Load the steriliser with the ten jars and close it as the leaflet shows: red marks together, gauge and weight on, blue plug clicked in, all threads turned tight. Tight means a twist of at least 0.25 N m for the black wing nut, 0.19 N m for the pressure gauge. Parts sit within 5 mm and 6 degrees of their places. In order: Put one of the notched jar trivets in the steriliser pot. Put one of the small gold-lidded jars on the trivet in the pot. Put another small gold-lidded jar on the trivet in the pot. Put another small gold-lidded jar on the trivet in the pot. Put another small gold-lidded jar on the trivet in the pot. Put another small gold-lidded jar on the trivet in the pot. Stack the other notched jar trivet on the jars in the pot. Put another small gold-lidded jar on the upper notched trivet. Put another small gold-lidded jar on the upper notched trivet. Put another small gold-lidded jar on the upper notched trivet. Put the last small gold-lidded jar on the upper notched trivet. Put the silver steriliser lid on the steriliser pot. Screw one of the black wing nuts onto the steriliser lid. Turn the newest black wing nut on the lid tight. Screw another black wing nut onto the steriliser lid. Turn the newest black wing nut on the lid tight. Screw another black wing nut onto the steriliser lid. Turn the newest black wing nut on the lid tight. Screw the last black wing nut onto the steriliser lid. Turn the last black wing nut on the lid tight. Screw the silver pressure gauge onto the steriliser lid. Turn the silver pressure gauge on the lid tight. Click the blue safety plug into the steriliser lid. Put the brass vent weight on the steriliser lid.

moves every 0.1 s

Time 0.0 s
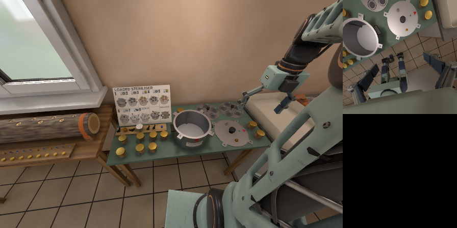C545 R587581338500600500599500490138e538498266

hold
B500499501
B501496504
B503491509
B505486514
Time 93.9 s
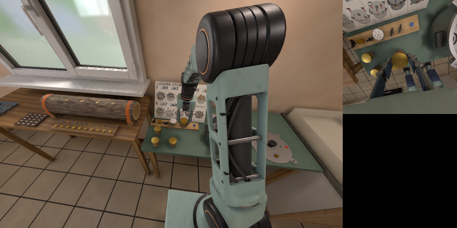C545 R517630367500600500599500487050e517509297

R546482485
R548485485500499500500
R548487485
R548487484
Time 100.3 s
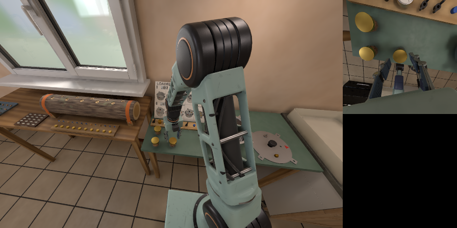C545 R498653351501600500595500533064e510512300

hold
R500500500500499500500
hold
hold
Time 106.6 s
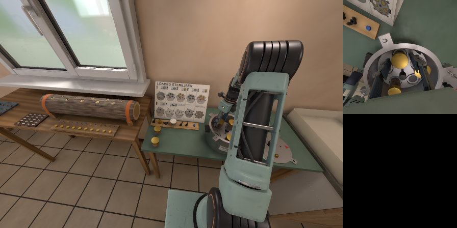C545 R579644378500600500582500557064e547522314

hold
hold
R500489499
R499477499
R494464500
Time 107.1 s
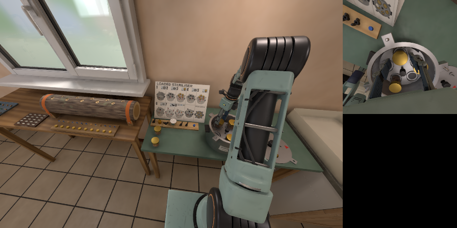C545 R578637378500600500582500557064e546520312

R486460500
R471468500
R456483499
R448496499
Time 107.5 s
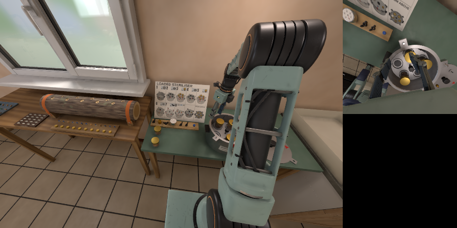C545 R564625378501600500582499557064e540513305

R447504499
R448507499
R448506499
R447505499e478500499
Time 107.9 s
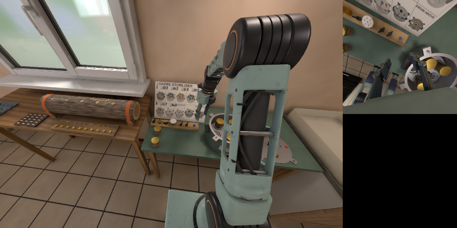C545 R541628377501600500582499557064e531512303

R447506499e477501500
R447507499
R447506499500501501500
R448505499
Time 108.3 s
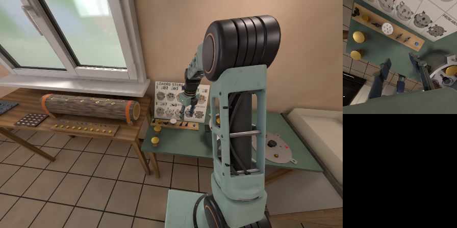C545 R517631376501600500583499556064e522512303

R448506500
R447506500
R447506499
R448506499500500500500
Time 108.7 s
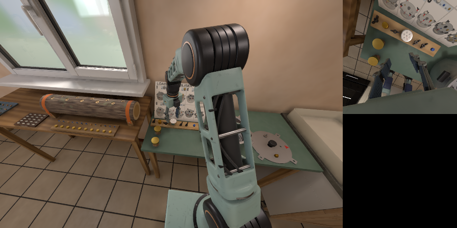C545 R494633376501600500583499556064e513515304

R449508499
R451514499
R456523499
R467533500
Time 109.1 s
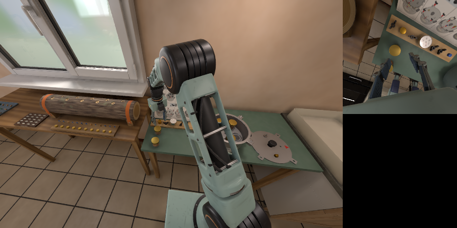C545 R474641376501600500583499556064e502521308

R480538500
R491531500
R497520500
R500509500
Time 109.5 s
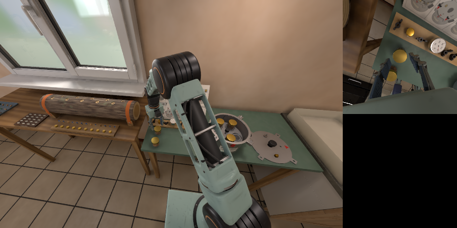C545 R470653376501600500583499556064e497528312

hold
hold
hold
hold
R500510500
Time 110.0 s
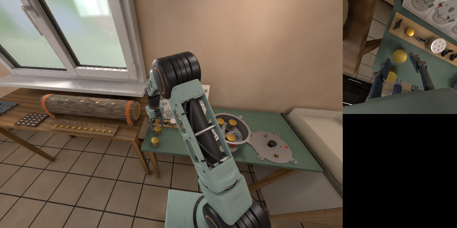C545 R470653376501600500583499556064e497528313

R500519501
R500521501
R500517500
R500509500
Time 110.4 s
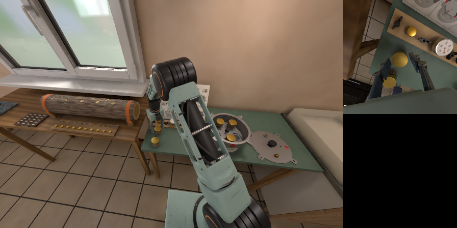C545 R470661376501600500582499557064e496533316

R500503500
hold
R500500500500500500477
hold
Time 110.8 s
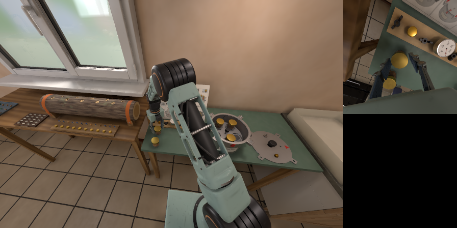C545 R470662376501600500582499557058e496533316

hold
hold
hold
hold
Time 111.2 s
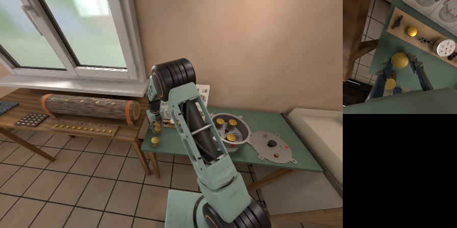C545 R470662376501600500582499557050e496533316

hold
hold
R500489500e499494494
R501476500
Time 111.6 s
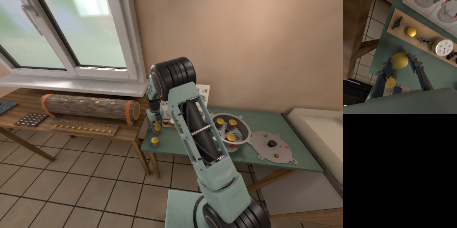C545 R470659376501600500582499557050e496532315

R505461499
R512453498500499500500
R521452497500498500500
R530457495499496500500
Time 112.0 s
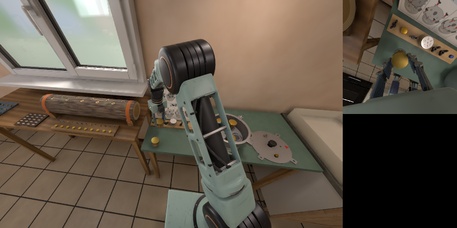C545 R477639375500600501581499558050e502521308

R539467494499495500500
R546475493499495500500
R550482492500495499500
R553487492500494499500
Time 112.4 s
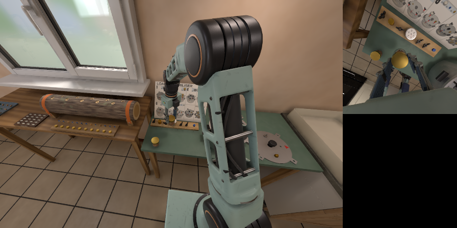C545 R498629372500600501576500565050e514512300

R553490492499494500500
R553491492499494500500
R552491491500494499500
R553490491500494499500
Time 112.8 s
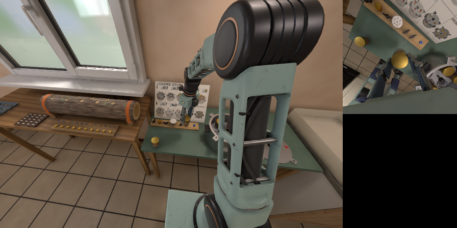C545 R521625368500600500570500572050e524507295

R553490492500494499500
R553491492499494499500
R553491492499494499500
R553490492500494500500
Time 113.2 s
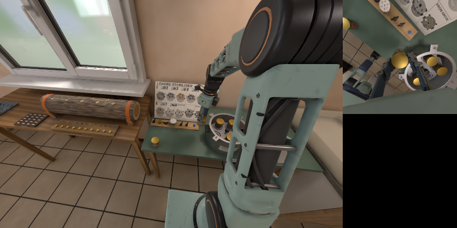C545 R544621364500600500562500578050e532505291

R553490491500494500500e512498495
R553490491500494499500
R552491492500494499500
R553490492500494499500
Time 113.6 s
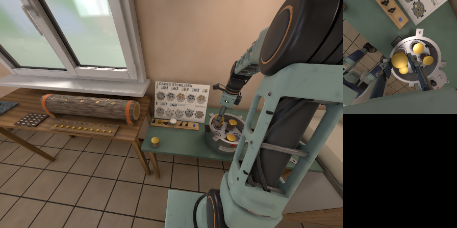C545 R568616361500600500555500584050e538504289

R553491492500494500500
R553491492500494500500
R553492492500494499500
R552495492500494499500
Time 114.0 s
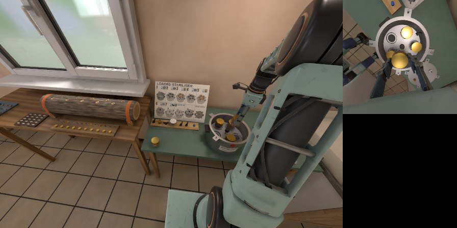C545 R591613357500600500547500589050e546506290

R543510493500495500500
R533524495500496499500
R518526497
R505519499
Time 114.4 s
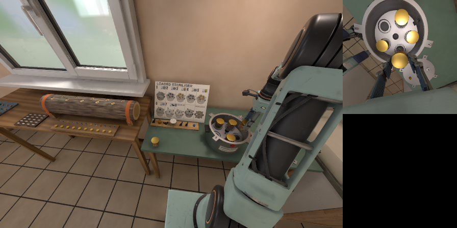C545 R603622355500600499542501591050e554510295

R499510500
hold
hold
hold
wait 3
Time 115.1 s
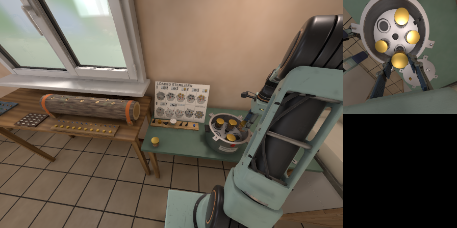C545 R603623355500600500542500591050e554511296

R501508500
R501518500
R501530500
R500535500
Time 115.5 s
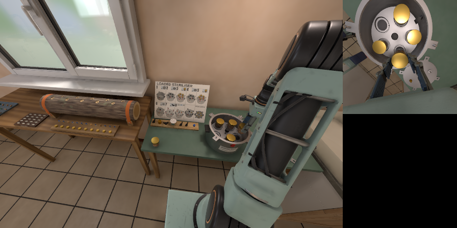C545 R603631355500600499542500591050e556513299

R500532500
R500523500
R500515500
R500510500
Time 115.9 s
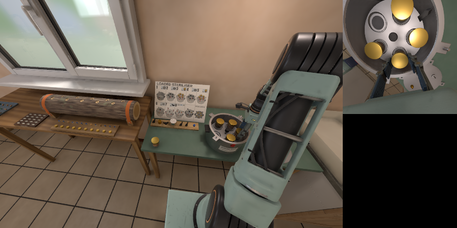C545 R603642355500600499542500591050e559517304

R500504500
hold
hold
R500500500500500500513
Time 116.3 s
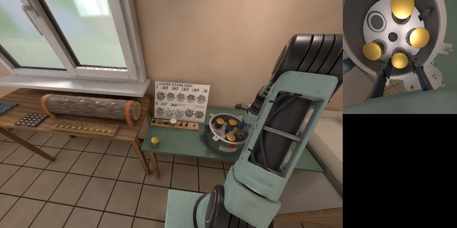C545 R603643355500600500542500591050e559517304

hold
hold
hold
hold
hold
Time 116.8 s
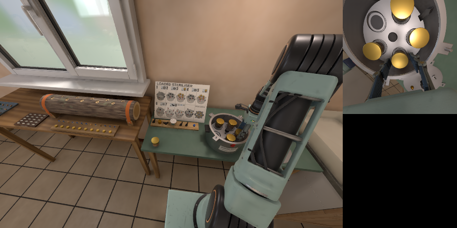C545 R603643355500600500542500591064e559517304

R500489499
R499476499e491491492
R495462500
R487456500
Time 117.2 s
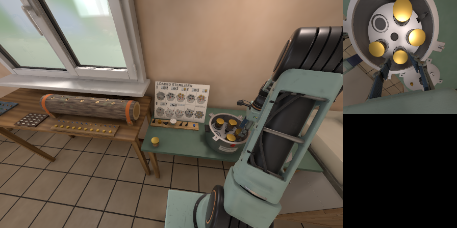C545 R602634355500600500542500591064e555513300

R473462499
R459475499500499501500
R449490500
R447501499499499500500
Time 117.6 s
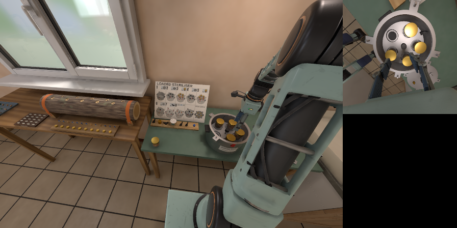C545 R586622355500600501542499591064e546506291

R446506499499499500500
R446506499
R446506498500499501500
R445507498500498501500
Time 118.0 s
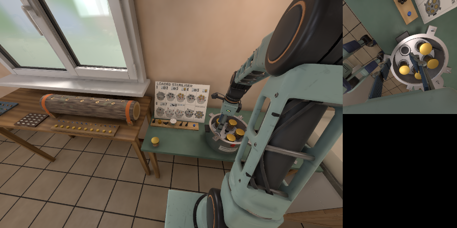C545 R562624354501600500540500591064e538503287

R446507499
R446506499499499500500
R446506499
R445507499500499501500
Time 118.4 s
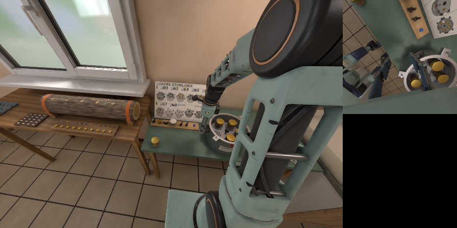C545 R538627354501600499539500592064e532502286

R447507499500498501500
R447506498
R445506498500499501500
R445506499500499501500e480504506
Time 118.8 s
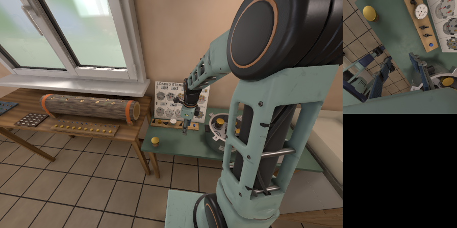C545 R515630353501600500537500593064e525503287

R447507499500499501500
R446507499500498501500
R447506499
R446507499
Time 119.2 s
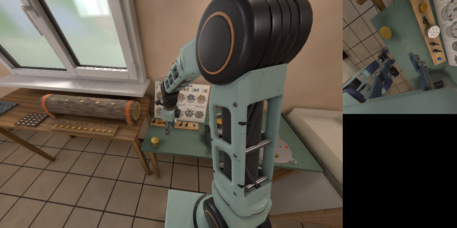C545 R491633352501600499535500594064e516506291

R448514498501499500500
R453522499
R465532500500499501500
R478539500
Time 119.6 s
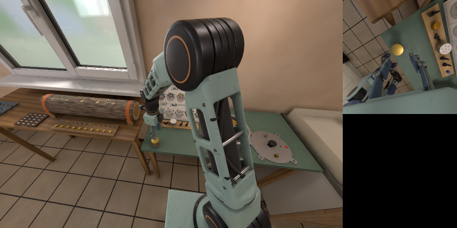C545 R471643352502600500534500594064e505513298

R490533500
R497521500
R500510499
hold
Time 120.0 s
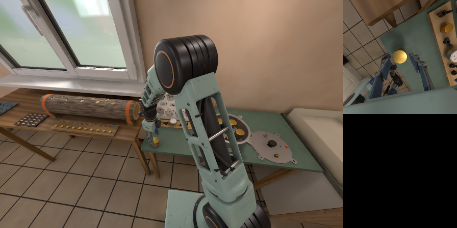C545 R468653352501600500534500594064e501518303

R501500500
hold
hold
hold
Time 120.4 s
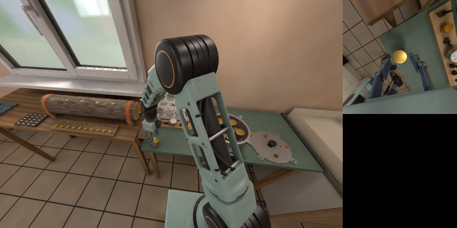C545 R468653352500600500534500594064e501518303

R500509500
R501519500
R501521500
R500516500
